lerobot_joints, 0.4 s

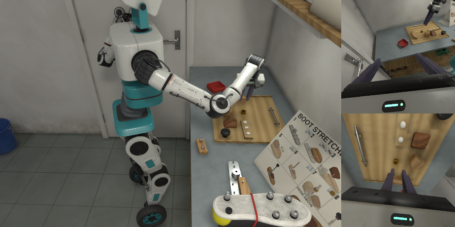R joints 58 27 -45 80 -114 95 147, 565 -144 120, 10 29 -95, -94 34 1, 27. L joints -40 28 108 144 -56 101 -20, 204 378 321, 74 -32 -59, -40 -91 -2, 128. Torso joints 390. Base. Camera -71 -1086 843, 19 78 -60, 97 -26 -4
{"right_j1.pos": 58.0, "right_j2.pos": 27.3, "right_j3.pos": -45.4, "right_j4.pos": 80.0, "right_j5.pos": -114.3, "right_j6.pos": 94.9, "right_j7.pos": 147.4, "right_grip.pos": 21, "left_j1.pos": -40.3, "left_j2.pos": 27.5, "left_j3.pos": 108.3, "left_j4.pos": 143.6, "left_j5.pos": -56.3, "left_j6.pos": 101.2, "left_j7.pos": -19.7, "left_grip.pos": 100, "t1.pos": 390.4, "forward.pos": 0.0, "left.pos": 0.0, "turn_left.pos": 0.0}

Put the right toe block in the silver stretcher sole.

{"right_j1.pos": 62.3, "right_j2.pos": 14.8, "right_j3.pos": -47.7, "right_j4.pos": 65.3, "right_j5.pos": -117.2, "right_j6.pos": 87.0, "right_j7.pos": 145.5, "right_grip.pos": 23, "left_j1.pos": -40.2, "left_j2.pos": 27.5, "left_j3.pos": 108.3, "left_j4.pos": 143.5, "left_j5.pos": -56.3, "left_j6.pos": 101.2, "left_j7.pos": -19.7, "left_grip.pos": 100, "t1.pos": 390.4, "forward.pos": 0.0, "left.pos": 0.0, "turn_left.pos": 0.0}
